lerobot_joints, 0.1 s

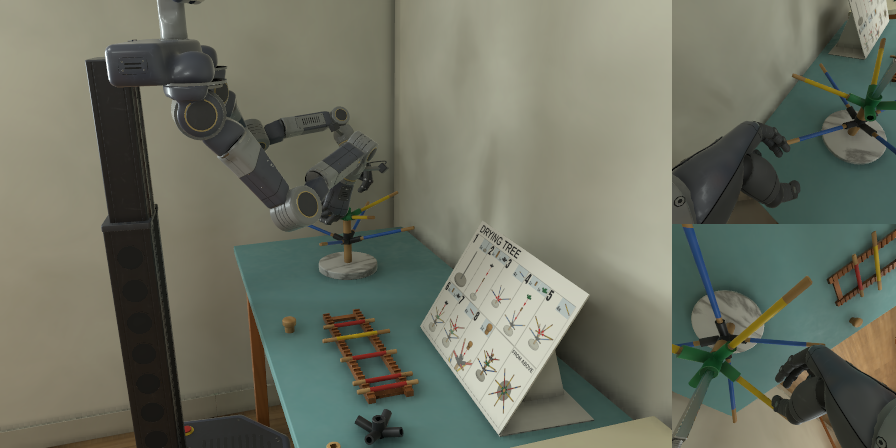R joints -9 43 -38 69 56 -107 125, 386 119 216, -46 76 -45, -6 -54 -84, 18, tips 15 31 124, 24 64 125, 6 63 126, -10 42 64, -22 39 58. L joints 56 58 -53 52 73 -86 -39, 522 395 203, -31 -19 -93, -86 48 19, 43, tips 15 -18 125, 24 -76 125, 6 -76 125, -10 -40 66, -21 -39 60. Torso joints 690. Base. Camera 158 -1484 718, 15 94 -32, 99 -17 -3
{"right_j1.pos": -8.9, "right_j2.pos": 43.3, "right_j3.pos": -37.7, "right_j4.pos": 68.7, "right_j5.pos": 56.2, "right_j6.pos": -106.9, "right_j7.pos": 125.0, "right_grip.pos": 18, "right_thumb_x.pos": 15.1, "right_thumb_y.pos": 30.9, "right_thumb_z.pos": 124.1, "right_index_x.pos": 23.7, "right_index_y.pos": 63.6, "right_index_z.pos": 125.4, "right_middle_x.pos": 6.2, "right_middle_y.pos": 63.3, "right_middle_z.pos": 125.8, "right_ring_x.pos": -10.4, "right_ring_y.pos": 41.7, "right_ring_z.pos": 63.8, "right_little_x.pos": -21.8, "right_little_y.pos": 39.3, "right_little_z.pos": 58.4, "left_j1.pos": 56.4, "left_j2.pos": 57.8, "left_j3.pos": -53.4, "left_j4.pos": 51.7, "left_j5.pos": 73.0, "left_j6.pos": -86.0, "left_j7.pos": -38.8, "left_grip.pos": 45, "left_thumb_x.pos": 15.3, "left_thumb_y.pos": -17.7, "left_thumb_z.pos": 124.6, "left_index_x.pos": 23.8, "left_index_y.pos": -75.6, "left_index_z.pos": 125.1, "left_middle_x.pos": 6.3, "left_middle_y.pos": -75.8, "left_middle_z.pos": 125.2, "left_ring_x.pos": -10.1, "left_ring_y.pos": -40.1, "left_ring_z.pos": 66.0, "left_little_x.pos": -21.0, "left_little_y.pos": -38.6, "left_little_z.pos": 59.7, "t1.pos": 690.1, "forward.pos": 0.0, "left.pos": 0.0, "turn_left.pos": 0.0}

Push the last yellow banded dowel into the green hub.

{"right_j1.pos": -4.4, "right_j2.pos": 43.6, "right_j3.pos": -40.8, "right_j4.pos": 68.9, "right_j5.pos": 56.0, "right_j6.pos": -107.2, "right_j7.pos": 114.2, "right_grip.pos": 18, "right_thumb_x.pos": 15.3, "right_thumb_y.pos": 30.8, "right_thumb_z.pos": 124.2, "right_index_x.pos": 23.6, "right_index_y.pos": 64.0, "right_index_z.pos": 125.5, "right_middle_x.pos": 6.2, "right_middle_y.pos": 63.4, "right_middle_z.pos": 125.8, "right_ring_x.pos": -10.4, "right_ring_y.pos": 40.8, "right_ring_z.pos": 64.8, "right_little_x.pos": -21.4, "right_little_y.pos": 39.3, "right_little_z.pos": 58.6, "left_j1.pos": 56.4, "left_j2.pos": 57.8, "left_j3.pos": -53.4, "left_j4.pos": 51.6, "left_j5.pos": 72.9, "left_j6.pos": -85.9, "left_j7.pos": -38.9, "left_grip.pos": 45, "left_thumb_x.pos": 15.3, "left_thumb_y.pos": -17.8, "left_thumb_z.pos": 124.6, "left_index_x.pos": 23.7, "left_index_y.pos": -75.7, "left_index_z.pos": 125.1, "left_middle_x.pos": 6.3, "left_middle_y.pos": -75.9, "left_middle_z.pos": 125.1, "left_ring_x.pos": -10.1, "left_ring_y.pos": -40.1, "left_ring_z.pos": 66.2, "left_little_x.pos": -21.4, "left_little_y.pos": -38.7, "left_little_z.pos": 59.0, "t1.pos": 690.7, "forward.pos": 0.0, "left.pos": 0.0, "turn_left.pos": 0.0}
